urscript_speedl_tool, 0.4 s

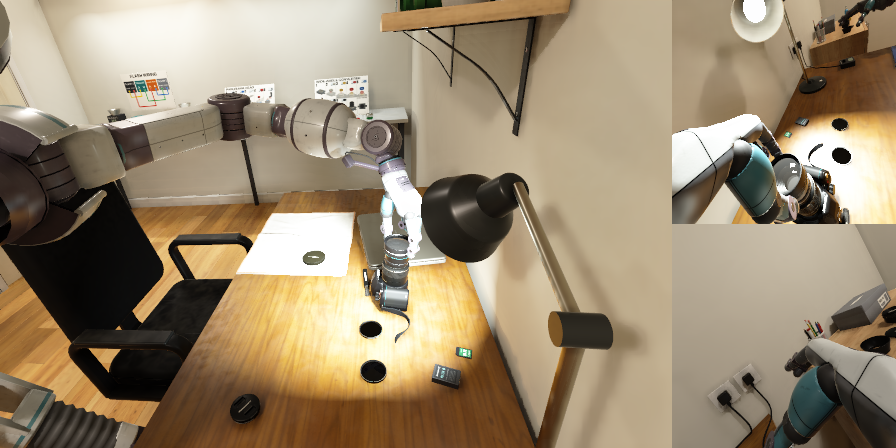R -94 431 -127, 83 35 43, 51 -17 -84, 119, tips 21 -14 152, 30 130 154, 6 130 155. L 111 446 712, -11 99 -2, -55 -4 84, 40, tips 19 -17 153, 21 -99 155, 9 -56 78. Base. Camera 1348, -4 47 88, 100 9 0

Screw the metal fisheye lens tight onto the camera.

speedl(in_tool([0.000, 0.000, 0.000, 0.00, 0.00, 0.00]), a=5) # right
rq_move(0) # right
set_thumb([0.000, 0.000, 0.000]) # right
set_index([0.000, 0.000, 0.000]) # right
set_middle([0.000, 0.000, 0.000]) # right
speedl(in_tool([0.014, -0.024, 0.004, -0.06, 0.00, -0.01]), a=5) # left
rq_move(199) # left
set_thumb([0.002, -0.001, 0.002]) # left
set_index([0.000, 0.000, 0.000]) # left
set_middle([0.000, 0.000, 0.000]) # left
set_base([0.000, 0.000, 0.000])
